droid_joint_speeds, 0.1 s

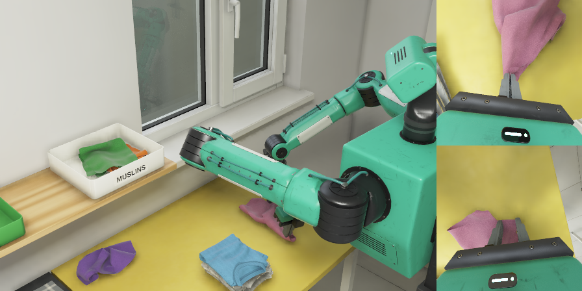R joints 88 26 -119 90 88 -60 -101, 597 -131 794, 0 1 -100, -25 -97 -1, 28. L joints 93 10 -127 119 55 -61 104, 423 -6 811, 26 -8 -96, -31 -95 -1, 2. Torso joints 651. Base. Camera -458 1077 1907, 65 -58 -49, -67 -75 0

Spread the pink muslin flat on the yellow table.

[-0.01, 0.00, 0.01, -0.01, 0.00, 0.01, -0.02, 0.77, 0.00, 0.00, 0.00, 0.00, 0.00, 0.00, 0.00, 1.00, 0.000, 0.000, 0.000, 0.00]
